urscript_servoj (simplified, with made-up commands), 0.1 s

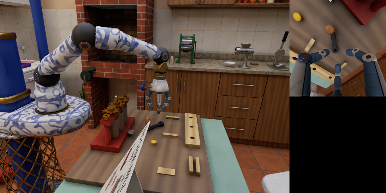R joints 26 53 59 83 -46 71 -63, 584 76 116, -1 0 -100, -20 98 0, 50, tips 0 -33 147, 28 17 146, -28 16 147. Torso joints 525. Base. Camera 688 -783 496, -18 92 -35, 98 20 1
servoj([0.4584, 0.9280, 1.0307, 1.4489, -0.8111, 1.2417, -1.1010])
rq_move(166)
set_thumb([0.000, -0.033, 0.147])
set_index([0.028, 0.017, 0.146])
set_middle([-0.028, 0.016, 0.147])
set_torso([0.525])
set_base([0.000, 0.000, 0.0000])

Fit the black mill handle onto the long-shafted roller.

servoj([0.4173, 1.0041, 1.0027, 1.4067, -0.8702, 1.2060, -1.1897])
set_thumb([0.000, -0.032, 0.147])
set_index([0.028, 0.016, 0.146])
set_base([0.000, 0.000, 0.0002])
